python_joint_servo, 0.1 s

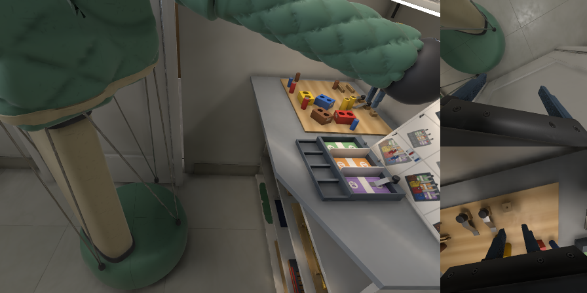R joints 51 67 -60 81 77 -82 60, 762 -671 858, -1 1 -100, -75 -66 0, 34. L joints -66 -12 23 138 17 -73 -25, 14 352 656, 0 0 -100, 0 100 0, 110. Torso joints 737. Base. Camera -295 -707 1306, 61 44 -65, 63 -77 7
right.servo_j([0.896, 1.166, -1.045, 1.411, 1.346, -1.435, 1.044])
right.gripper.move(0.034)
left.servo_j([-1.159, -0.210, 0.404, 2.412, 0.302, -1.276, -0.444])
left.gripper.move(0.110)
torso.move(0.737)
base.move(0.000, 0.000, 0.000)

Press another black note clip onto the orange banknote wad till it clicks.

right.servo_j([0.946, 1.080, -1.050, 1.299, 1.311, -1.457, 1.010])
left.servo_j([-1.161, -0.210, 0.404, 2.414, 0.303, -1.275, -0.445])
